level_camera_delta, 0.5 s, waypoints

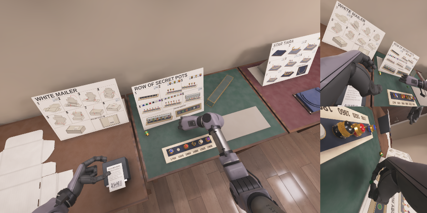R 141 841 366, -22 79 57, -93 0 -37, 0, tips 16 34 108, 22 55 109, 5 44 67, -12 41 60, -27 39 54. L -225 640 83, 83 43 35, 47 -23 -85, 48, tips 15 -16 124, 23 -78 126, 5 -78 125, -11 -40 66, -27 -37 59. Base. Head -17 60. Camera 877, 0 87 50, 100 0 0

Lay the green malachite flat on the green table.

R527501498500499500501t501503499i500498499m500500500r500501499l500500500 L500500500500500500501t500500500i500500500m500500500r500500500l500500500 B500500500
